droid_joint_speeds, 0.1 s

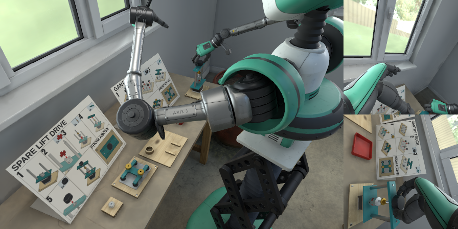R joints 101 59 -124 86 -66 23 121, 578 -300 218, 37 -19 -91, 46 89 0, 35, tips 13 20 124, 24 70 125, 6 70 125, -10 42 56, -22 42 51. L joints 66 47 -41 107 -108 53 -110, 545 65 549, 13 -83 -54, -99 -6 -15, 96, tips 15 12 123, 21 -106 124, 4 -106 125, -13 -107 122, -28 -104 102. Torso joints 395. Base. Camera -156 672 844, 54 -54 -65, -71 -71 0

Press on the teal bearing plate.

[0.03, 0.02, -0.02, 0.04, -0.03, -0.01, 0.03, 0.61, 0.001, -0.017, 0.003, 0.000, 0.000, 0.000, 0.000, 0.000, 0.000, 0.000, 0.000, 0.000, 0.000, 0.000, 0.000, -0.01, 0.02, 0.01, 0.03, 0.00, 0.00, 0.01, 0.00, 0.000, 0.000, 0.000, 0.000, 0.000, 0.000, 0.000, 0.000, 0.000, 0.000, 0.000, 0.000, 0.000, 0.000, 0.000, 0.000, 0.000, 0.000, 0.00]
